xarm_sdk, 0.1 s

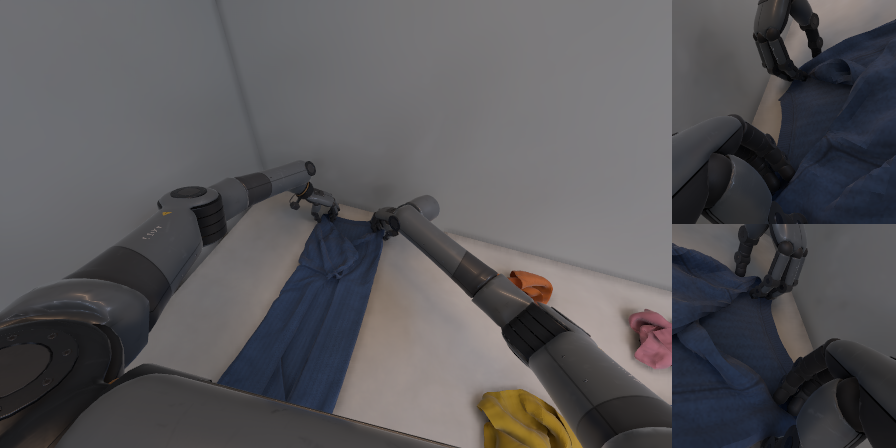R 662 -40 818, 0 0 -100, 72 70 0, 31, tips 17 23 124, 26 71 124, 6 71 124, -15 70 121. L 690 170 818, -2 -2 -100, -42 91 -1, 31, tips 17 -23 124, 26 -70 125, 6 -71 124, -15 -70 121. Base. Head 11 49. Camera 126 15 1452, 65 13 -75, 20 -98 0
right.set_servo_cartesian([662.2, -40.1, 817.8, 180.0, 0.1, 134.3])
right.set_gripper_position(273)
right.move_thumb(17.0, 23.5, 123.6)
right.move_index(25.7, 71.0, 124.3)
right.move_middle(5.6, 70.6, 124.2)
right.move_ring(-14.6, 69.9, 120.9)
left.set_servo_cartesian([690.3, 169.9, 818.0, -179.3, -1.3, -155.2])
left.set_gripper_position(275)
left.move_thumb(16.8, -23.2, 123.6)
left.move_index(25.7, -70.4, 124.7)
left.move_middle(5.6, -71.1, 124.2)
left.move_ring(-14.7, -70.2, 121.3)
base.move(0.0, 0.0, 0.0)
head.move(11.4, 48.8)

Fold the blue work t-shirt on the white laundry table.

right.set_servo_cartesian([663.0, -38.8, 816.8, 180.0, 0.1, 134.3])
right.set_gripper_position(145)
right.move_thumb(18.0, 38.3, 120.1)
right.move_index(25.2, 64.0, 123.3)
right.move_middle(5.6, 67.6, 123.7)
right.move_ring(-14.7, 66.1, 120.9)
left.set_servo_cartesian([690.4, 168.5, 816.7, -179.4, -1.3, -155.2])
left.set_gripper_position(76)
left.move_thumb(18.8, -43.9, 117.6)
left.move_index(24.7, -59.7, 121.7)
left.move_middle(5.6, -66.3, 122.7)
left.move_ring(-14.7, -65.8, 121.3)
